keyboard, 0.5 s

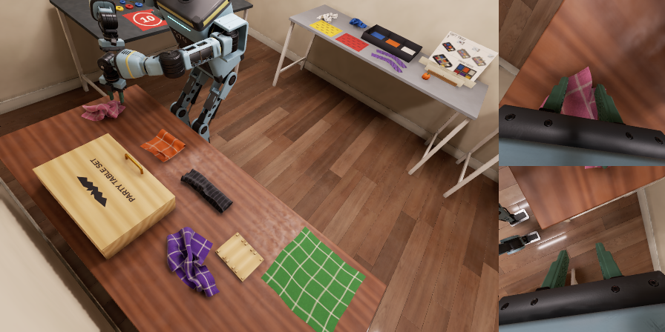R -563 888 1322, 2 97 -23, -76 -14 -64, 44. L -514 973 1143, 0 100 0, 98 1 -21, 44. Base. Camera 1005, 15 76 63, 98 -19 0

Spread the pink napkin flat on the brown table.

L> a1 f13
